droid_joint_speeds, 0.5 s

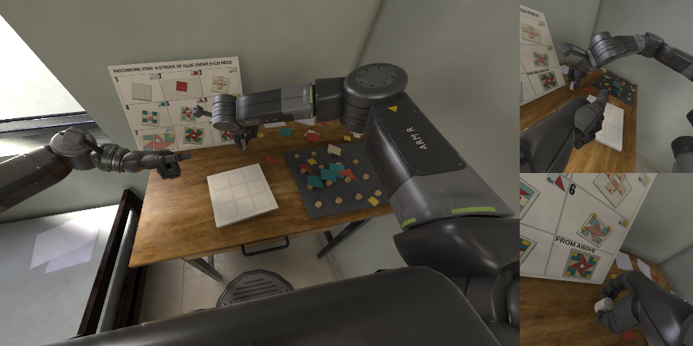R joints 96 11 -107 84 -119 84 -74, 551 -33 1033, 0 0 -100, 88 -48 0, 15, tips 15 30 124, 23 61 125, 6 60 125, -10 43 56, -22 42 51. L joints 76 65 -85 106 146 -58 -11, 341 140 1110, -65 -54 -54, -65 76 0, 0, tips 54 -100 78, 23 -47 56, 6 -38 56, -11 -36 54, -29 -43 66. Torso joints 389. Base. Head -10 52. Camera 67 -11 1474, 60 -11 -79, -17 -98 0

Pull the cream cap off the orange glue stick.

[0.00, 0.00, 0.00, 0.00, 0.00, 0.00, 0.00, 0.99, 0.000, 0.000, 0.000, 0.000, 0.000, 0.000, 0.000, 0.000, 0.000, 0.000, 0.000, 0.000, 0.000, 0.000, 0.000, -0.22, 0.17, -0.02, 0.05, 0.34, -0.01, 0.20, 1.00, 0.000, 0.000, 0.000, 0.000, 0.000, 0.000, 0.000, 0.000, 0.000, 0.000, 0.000, 0.000, 0.000, 0.000, 0.000, 0.000, 0.000, 0.000, 0.000, 0.00, 0.00]
